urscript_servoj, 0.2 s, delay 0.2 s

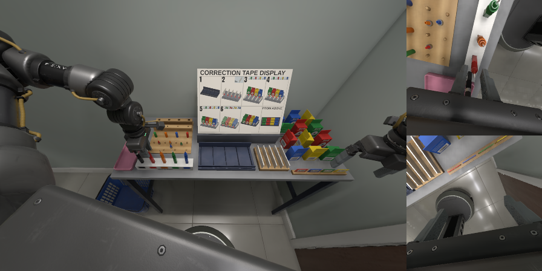R joints -39 135 32 120 -59 21 153, 446 -385 210, 0 0 -100, 0 -100 0, 110. L joints 115 53 -122 139 -72 2 100, 368 331 124, 0 0 -100, -96 -29 0, 25. Torso joints 754. Camera 126 22 597, 63 18 -76, 27 -96 0
servoj([-0.6761, 2.3546, 0.5621, 2.0909, -1.0333, 0.3694, 2.6658]) # right
rq_move(0) # right
servoj([2.0150, 0.9183, -2.1211, 2.4267, -1.2486, 0.0365, 1.7367]) # left
rq_move(196) # left
set_torso([0.754])

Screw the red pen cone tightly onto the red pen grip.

servoj([-0.6786, 2.3581, 0.5630, 2.0857, -1.0327, 0.3723, 2.6646]) # right
servoj([2.1353, 0.9117, -2.1302, 2.2734, -1.2795, 0.1933, 1.7232]) # left
